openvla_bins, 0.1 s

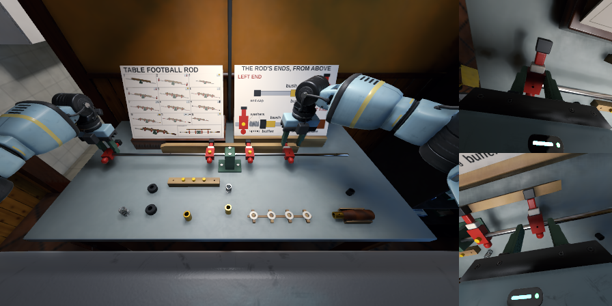R 241 -41 600, 0 68 73, 100 0 0, 48. L -490 -10 635, 1 69 73, 100 -1 0, 33. Base. Head 0 46. Camera 1430, 0 -69 -72

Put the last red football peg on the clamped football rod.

128 128 128 128 128 128 112 131 128 128 128 128 128 0 128 128 128 128 128
